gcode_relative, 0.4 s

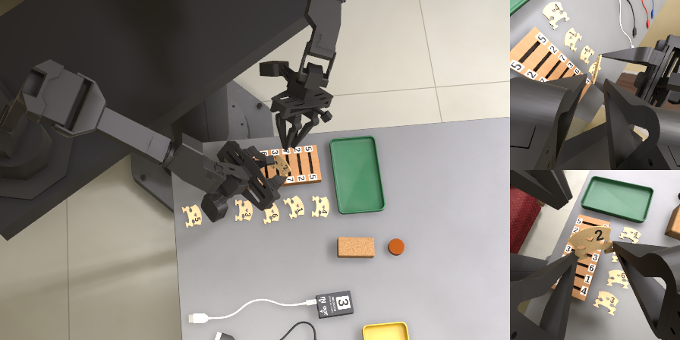R 437 -98 109, 10 65 -75, 99 -4 10, 45. L 418 -49 151, 32 -59 -74, -6 -79 61, 22. Camera 847 -496 1688, -26 22 -94, 63 78 1

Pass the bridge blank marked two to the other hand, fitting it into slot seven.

T1 G91 G1 X0.0 Y0.0 Z0.0 A0.0 B0.0 C0.0 S40.3
T2 G91 G1 X10.1 Y-19.7 Z-24.5 A0.2 B0.4 C0.6 S21.9
